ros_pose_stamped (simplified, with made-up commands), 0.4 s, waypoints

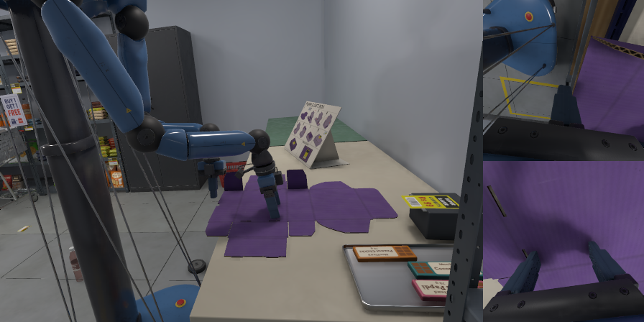R 524 -67 817, 18 -3 -98, 14 99 0, 80. L 312 62 826, -3 -21 -98, 99 -14 0, 0. Base. Camera 460 -880 1222, -4 96 -28, 100 1 -9
right_pose: {position: {x: 0.5236, y: -0.0666, z: 0.8169}, orientation: {x: 0.071, y: 0.993, z: -0.007, w: 0.089}}
right_gripper: {position: 0.0800}
left_pose: {position: {x: 0.3120, y: 0.0619, z: 0.8260}, orientation: {x: 0.752, y: 0.651, z: -0.082, w: 0.069}}
left_gripper: {position: 0.0000}
base: {forward: 0.0000, left: 0.0000, turn_left: 0.000}

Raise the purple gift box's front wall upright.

right_pose: {position: {x: 0.5226, y: -0.0670, z: 0.8037}, orientation: {x: 0.077, y: 0.993, z: -0.007, w: 0.088}}
left_pose: {position: {x: 0.3170, y: 0.0612, z: 0.8145}, orientation: {x: 0.752, y: 0.651, z: -0.076, w: 0.066}}
base: {forward: 0.0001, left: -0.0001, turn_left: 0.000}
